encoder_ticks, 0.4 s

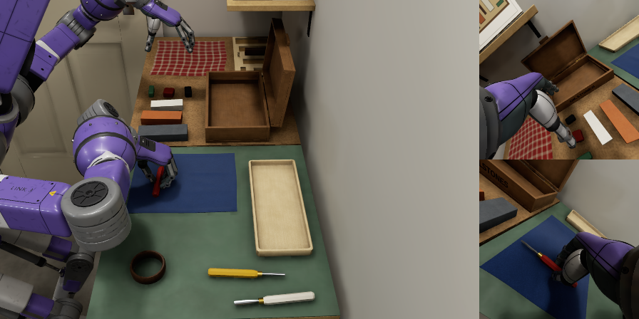R joints 132 23 -93 131 -122 93 -78, 432 20 868, 0 0 -100, 99 10 0, 11, tips 15 34 124, 21 60 125, 4 58 125, -13 56 121. L joints 82 80 -4 117 84 -100 28, 442 379 1032, 0 0 -100, -100 0 0, 96, tips 15 12 123, 21 -106 124, 4 -106 125, -13 -107 122. Torso joints 282. Base. Camera 593 -787 1634, 3 75 -66, 100 -3 2
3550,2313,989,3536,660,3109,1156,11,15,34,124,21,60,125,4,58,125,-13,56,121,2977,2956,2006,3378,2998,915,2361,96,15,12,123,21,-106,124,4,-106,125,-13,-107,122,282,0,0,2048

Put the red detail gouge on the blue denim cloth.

3549,2330,987,3546,658,3105,1150,0,14,48,120,20,52,123,5,55,123,-13,54,120,2977,2956,2005,3378,2998,915,2361,96,15,12,123,21,-106,124,4,-106,125,-13,-107,122,282,0,0,2048
